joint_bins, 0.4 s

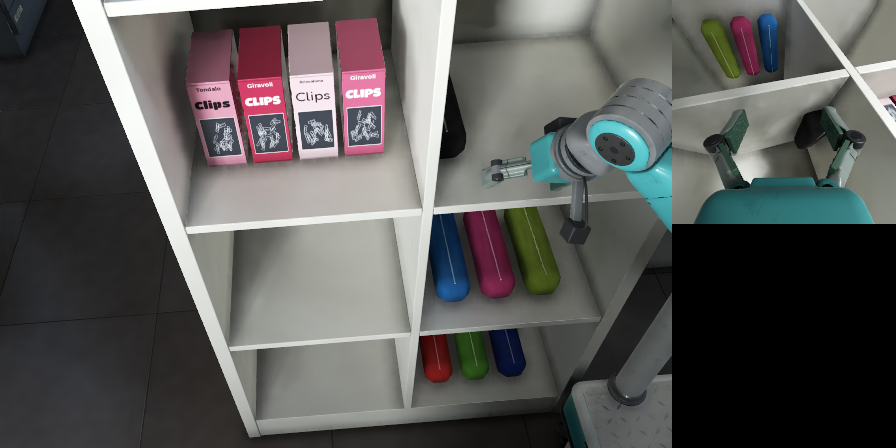R joints 39 -5 135 -13 -100 45, 611 -318 42, 24 -48 -85, 97 7 24, 91. Camera 873 266 700, -1 -63 -78, -100 7 -5

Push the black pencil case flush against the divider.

110 116 138 122 131 143 255
